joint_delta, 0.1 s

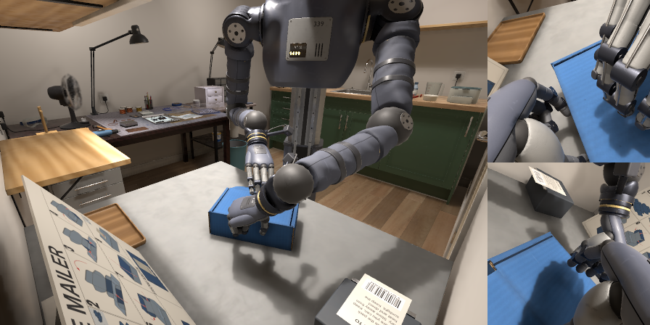R joints -25 13 -29 125 -10 -48 11, 345 -58 99, 22 8 -97, 89 38 23, 83, tips 12 1 125, 21 99 125, 4 99 125, -12 100 122, -28 100 105. L joints 39 2 -53 55 72 -72 -53, 459 -69 53, -31 0 -95, -2 100 0, 34, tips 17 -13 125, 16 -80 125, 6 -44 74, -9 -40 66, -21 -38 59. Torso joints 843. Base. Camera 932 78 440, -87 -30 -39, -32 95 0

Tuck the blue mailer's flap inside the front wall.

R517496499511513463493499t501501500i500500500m500500500r500500500l500500500 L499500500501500500500499t502500500i500501500m500500500r500500499l500500499 B500500500
